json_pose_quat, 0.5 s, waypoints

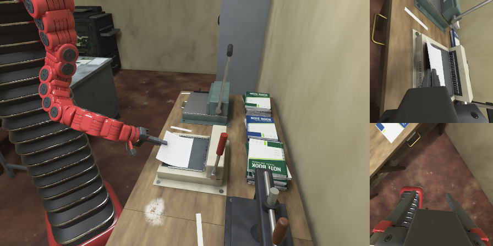R 622 -356 1169, 0 0 -100, 0 -100 0, 80. L 415 412 880, 16 81 -56, 43 45 78, 2. Camera 1107 73 1495, -70 45 -55, 55 83 -2
{"right": {"position": [0.622, -0.356, 1.169], "rotation": [0.001, -1.000, 0.000, 0.001], "gripper": 0.080}, "left": {"position": [0.415, 0.412, 0.880], "rotation": [0.034, -0.232, -0.852, -0.469], "gripper": 0.002}}

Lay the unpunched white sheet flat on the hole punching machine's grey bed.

{"left": {"position": [0.429, 0.428, 0.983], "rotation": [0.034, -0.232, -0.851, -0.470], "gripper": 0.000}}
